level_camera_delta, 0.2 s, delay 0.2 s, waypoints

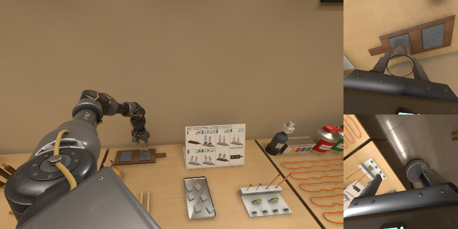R 596 473 -8, 0 100 0, -20 0 -98, 110. L -203 708 602, 0 100 0, -92 0 40, 59. Base. Head 41 37. Camera 856, 0 60 80, 100 0 0

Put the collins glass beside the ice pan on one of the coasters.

R500500499 L500502500500500500523 B500500500
